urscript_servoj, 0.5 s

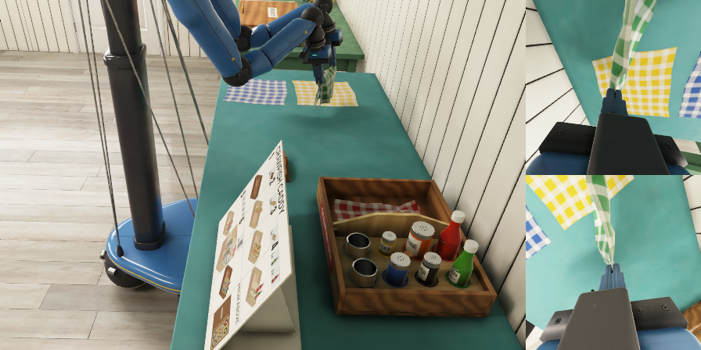R joints -33 26 93 -5 -106 -35, 542 59 165, 23 6 -97, 89 -41 19, 2. L joints 2 24 96 1 -103 -115, 619 227 167, 28 -1 -96, -88 40 -26, 2. Torso joints 707. Base. Camera 235 -1467 799, 6 82 -57, 100 -5 4
servoj([-0.5689, 0.4508, 1.6264, -0.0810, -1.8482, -0.6127]) # right
rq_move(249) # right
servoj([0.0270, 0.4203, 1.6723, 0.0136, -1.8049, -2.0077]) # left
rq_move(249) # left
set_torso([0.707])
set_base([0.000, 0.000, 0.0000])

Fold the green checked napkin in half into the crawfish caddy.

servoj([-0.7289, 0.5118, 1.5884, -0.1735, -1.8545, -0.3463]) # right
rq_move(241) # right
servoj([0.1655, 0.4254, 1.7235, 0.1152, -1.8072, -2.2507]) # left
rq_move(241) # left
set_base([0.000, 0.000, -0.0003])
